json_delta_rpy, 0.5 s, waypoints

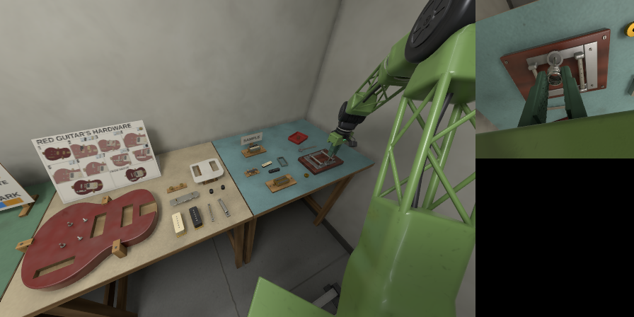R 826 44 92, 0 0 -100, -76 65 0, 21. Base. Camera 17 230 635, 69 31 -65, 41 -91 0

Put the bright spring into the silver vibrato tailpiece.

{"arm": {"position": {"x": 0.0, "y": 0.0, "z": -34.0}, "grip": 0.00}}
